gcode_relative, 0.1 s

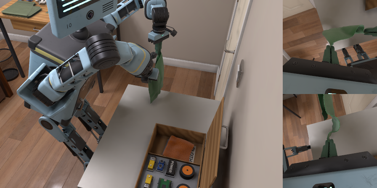R 376 103 232, 1 49 -87, 100 -1 0, 2. L 378 269 296, 0 -7 -100, -49 -87 6, 2. Base. Camera 642 -878 1096, -22 69 -69, 96 29 -2

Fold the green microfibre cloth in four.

T1 G91 G1 X-0.1 Y-1.4 Z2.6 A-1.4 B0.1 C0.2 S0.0
T2 G91 G1 X-2.0 Y1.6 Z-1.3 A0.6 B-0.1 C-3.1 S0.5
